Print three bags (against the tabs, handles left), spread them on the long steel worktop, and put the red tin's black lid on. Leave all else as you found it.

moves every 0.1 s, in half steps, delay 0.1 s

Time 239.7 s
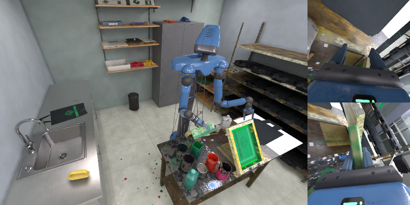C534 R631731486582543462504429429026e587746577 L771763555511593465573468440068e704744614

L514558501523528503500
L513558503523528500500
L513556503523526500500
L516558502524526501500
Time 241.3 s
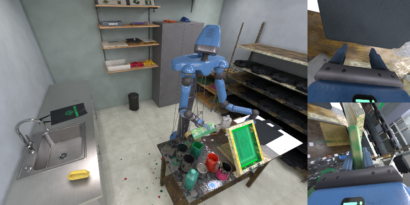C534 R631731486582543462504429429026e587746577 L778795555500600500540501408068e715739603

L487572500
L489564501
L494548501
L498534499
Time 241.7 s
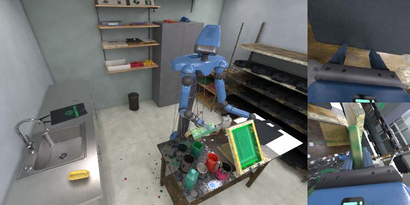C534 R631731486582543462504429429026e587746577 L775809555500600500540500409068e713740604

L500522500
L499510502
hold
hold
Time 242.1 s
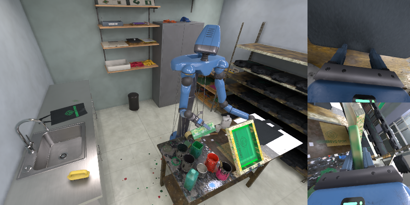C534 R631731486582543462504429429026e587746577 L775813555500600500540500409068e713739603

hold
hold
L500504500500500500490
L500506500500500500490
L499506502500500500490
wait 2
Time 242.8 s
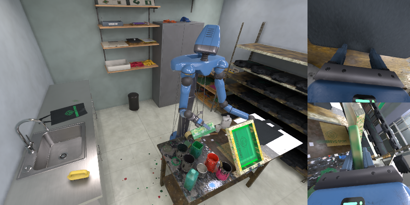C534 R631731486582543462504429429026e587746577 L775813555501600500540500409067e713739603

L502506501499500502490
L502506501499500502490
L499506502499500502490
hold
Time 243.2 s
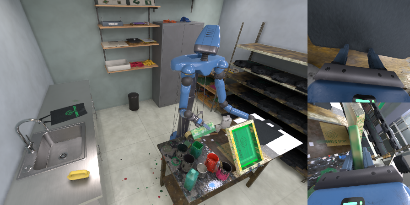C534 R631731486582543462504429429026e587746577 L775813555501600500540500409058e714739603

L502506501500500500490
L502506501500500500490
L500506500500500500490
hold
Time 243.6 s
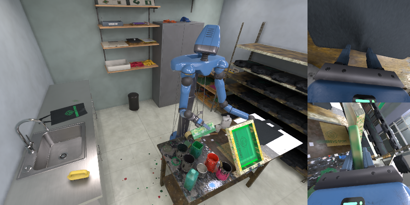C534 R631731486582543462504429429026e587746577 L775813555501600500541500409048e713740603

L499506502499500502490
L500506503499500502490
L499506504502500501490
L498506503502500501490
